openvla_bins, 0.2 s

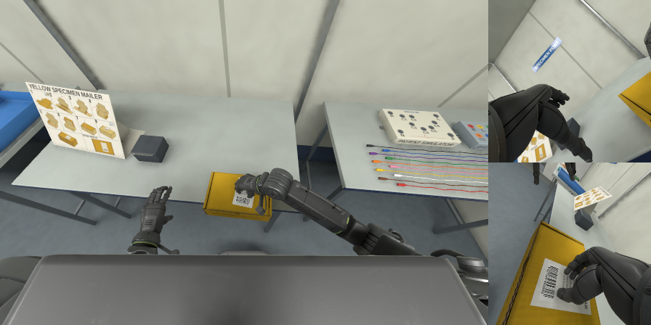R 2 117 632, -2 53 85, -85 -46 27, 25, tips 13 21 105, 18 58 106, 4 57 105, -11 59 102, -23 60 92. L -243 133 545, -1 -17 99, 1 99 17, 81, tips 12 11 103, 18 -89 104, 3 -89 105, -10 -90 102, -24 -88 86. Base. Head 0 57. Camera 1476, 0 -54 -84

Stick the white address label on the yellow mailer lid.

128 131 132 128 128 128 80 128 128 128 128 128 128 128 128 128 128 128 128 128 128 128 128 128 128 128 128 128 255 128 128 128 128 128 128 128 128 128 128 128 128 128 128 128 128 128 128 128 128
